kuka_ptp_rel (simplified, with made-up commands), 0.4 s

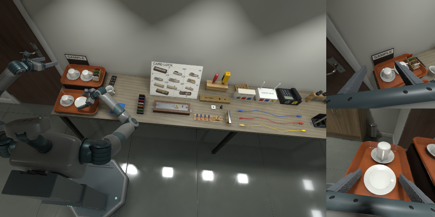R joints 43 15 -51 92 -107 66 -38, 590 127 34, 1 78 -63, 100 -1 0, 126. L joints 64 55 -43 115 55 -73 -146, 733 303 335, 79 -23 -57, -27 -96 0, 94. Torso joints 701. Base. Camera -195 -528 1427, 49 -2 -87, 7 -100 6

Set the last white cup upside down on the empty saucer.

R: PTP_REL {A1 -2.62, A2 8.06, A3 4.42, A4 12.33, A5 -1.71, A6 1.85, A7 9.18}
L: PTP_REL {A1 -4.31, A2 -3.60, A3 -2.25, A4 2.80, A5 -4.07, A6 5.19, A7 -0.57}
